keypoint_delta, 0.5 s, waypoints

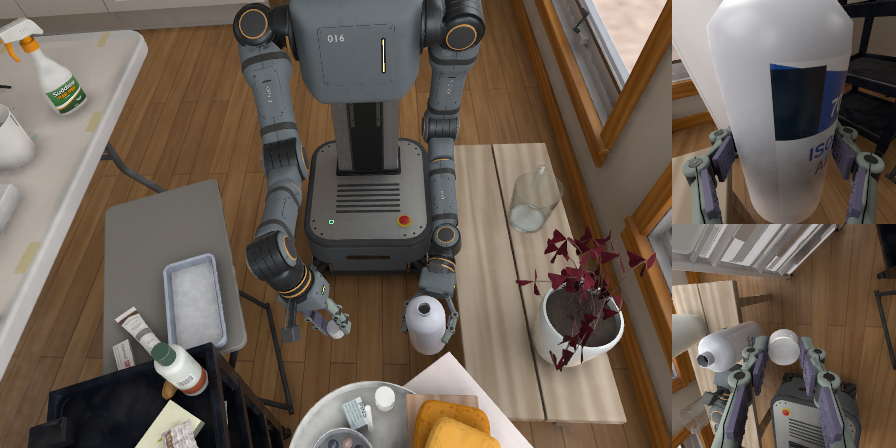R -83 825 354, 35 93 -13, -92 36 13, 32. L 106 983 395, -32 19 -93, -94 9 34, 79. Camera 1107, -8 81 58, 100 9 0

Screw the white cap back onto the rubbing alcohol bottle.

R500500500489504502511495499 L446499426457526571393503520
